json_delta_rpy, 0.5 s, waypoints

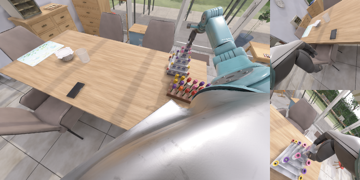R 414 -753 294, -1 -1 -100, 58 -82 0, 30, tips 15 24 124, 21 69 125, 4 70 125. L 419 401 319, 0 0 -100, -99 10 0, 41, tips 15 -19 124, 21 -75 126, 4 -75 125. Base. Head -34 57. Camera 100 -40 672, 45 -31 -84, -57 -82 0

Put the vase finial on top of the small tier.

{"right": {"position": {"x": 0.0, "y": 0.0, "z": -12.5}, "rotation": {"roll": 0.0, "pitch": -0.3, "yaw": 0.1}, "grip": 0.16, "thumb": {"thumb_x": 1.1, "thumb_y": 15.8, "thumb_z": -3.9}, "index": {"index_x": -0.7, "index_y": -10.2, "index_z": -2.8}, "middle": {"middle_x": 0.2, "middle_y": -4.4, "middle_z": -1.3}}, "left": {"position": {"x": -0.1, "y": 0.0, "z": 0.0}, "grip": 0.44, "thumb": {"thumb_x": 0.1, "thumb_y": 0.2, "thumb_z": 0.0}, "index": {"index_x": 0.0, "index_y": -0.6, "index_z": 0.0}, "middle": {"middle_x": 0.0, "middle_y": -0.7, "middle_z": 0.0}}, "head": {"pan": 0.1, "tilt": 0.0}}
